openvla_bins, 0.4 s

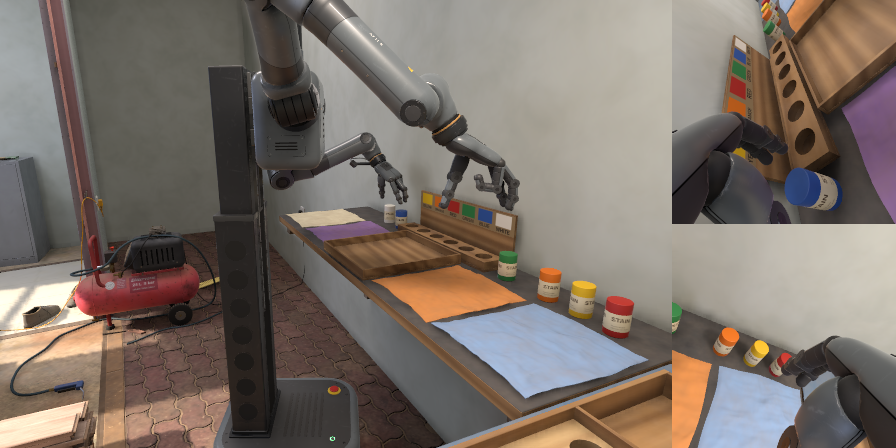R 268 -42 799, 2 97 25, 100 -1 -2, 96, tips 17 -13 122, 29 106 123, 6 107 125, -13 40 67. L 214 -101 1588, 23 89 38, -57 -19 80, 96, tips 17 10 123, 29 -102 125, 6 -104 125, -13 -40 67. Base. Camera 1218, -1 -97 -25

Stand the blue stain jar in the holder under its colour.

128 128 128 128 128 128 255 128 128 128 128 128 128 128 128 128 128 128 128 135 132 125 128 134 130 192 128 125 128 128 132 128 128 131 128 128 127 127 128 128 128
